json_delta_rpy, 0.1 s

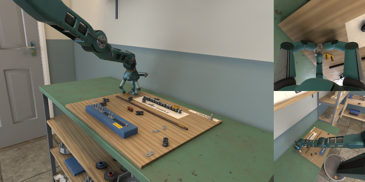R 655 215 10, 0 0 -100, -82 -57 0, 28, tips 0 -22 136, 20 11 136, -19 11 136. Base. Camera -4 -648 368, 60 74 -30, 78 -62 3

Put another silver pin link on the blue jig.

{"arm": {"position": {"x": 0.0, "y": -0.2, "z": -0.4}}}
